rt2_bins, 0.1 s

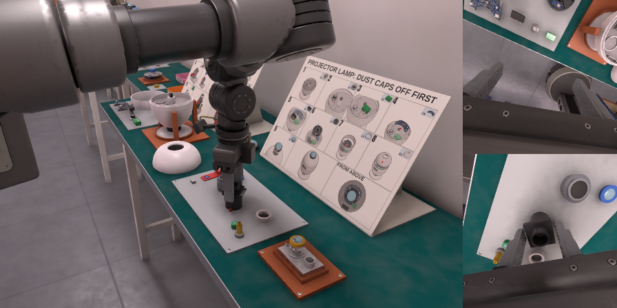R 501 -144 867, -1 0 -100, 86 51 0, 46. L 529 482 1053, 0 0 -100, 0 -100 0, 110. Camera 47 -710 1315, 56 70 -45, 78 -63 -2

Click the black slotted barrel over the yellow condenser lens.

0 128 128 128 129 128 128 247 128 128 128 128 128 128 0
